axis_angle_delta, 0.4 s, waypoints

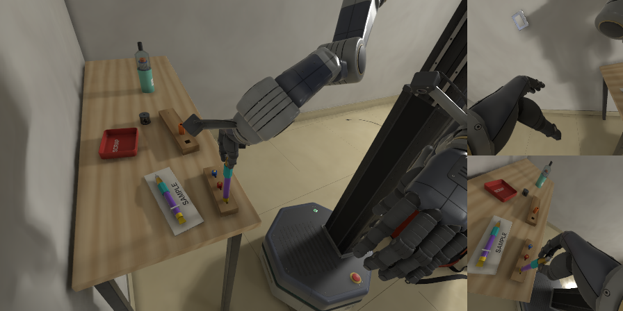R 514 63 951, 0 -4 -100, 0 -100 4, 10, tips 14 33 124, 24 57 125, 6 59 125, -10 43 56, -22 42 51. L 378 331 1043, 34 -7 -94, -78 -58 -24, 96, tips 15 12 123, 21 -106 124, 4 -106 125, -13 -107 122, -28 -104 102. Base. Camera 629 454 1323, -23 -71 -66, -97 25 7

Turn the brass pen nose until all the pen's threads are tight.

right position: -0.1 0.0 0.3; rotation: -0.01 0.01 1.00 9.6; gripper: 2.2; thumb: 0.1 -0.7 0.0; index: 0.0 0.9 0.0; middle: 0.0 0.7 0.0; ring: 0.0 -0.2 0.2; little: 0.0 0.0 0.2
left position: 0.0 0.0 0.0; rotation: 0.67 -0.74 -0.07 0.1
base: 0.0 0.0 0.0
